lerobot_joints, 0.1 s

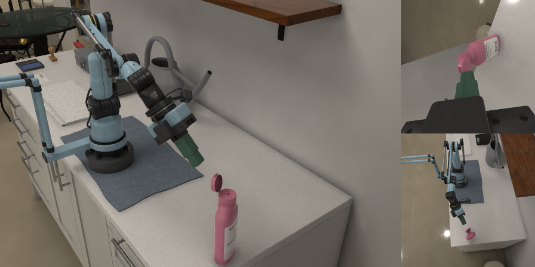R joints 7 2 98 24 56 47, 483 13 264, 60 26 -76, -66 -38 -65, 0. Camera 1110 -428 779, -70 51 -50, 59 81 0
{"j1.pos": 6.9, "j2.pos": 2.3, "j3.pos": 97.8, "j4.pos": 23.6, "j5.pos": 55.7, "j6.pos": 47.3, "grip.pos": 0}

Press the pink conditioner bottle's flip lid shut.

{"j1.pos": 6.4, "j2.pos": 3.7, "j3.pos": 100.5, "j4.pos": 23.3, "j5.pos": 55.6, "j6.pos": 47.9, "grip.pos": 0}
